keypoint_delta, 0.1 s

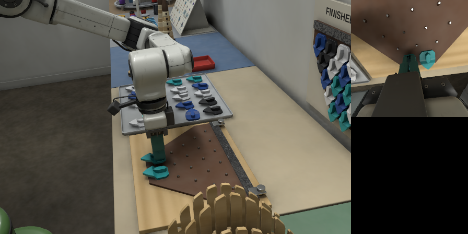R -88 489 718, 0 100 0, 17 0 -99, 8. Base. Camera 1334, -5 48 88, 100 10 0

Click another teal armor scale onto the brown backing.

R500510500502501492499501508
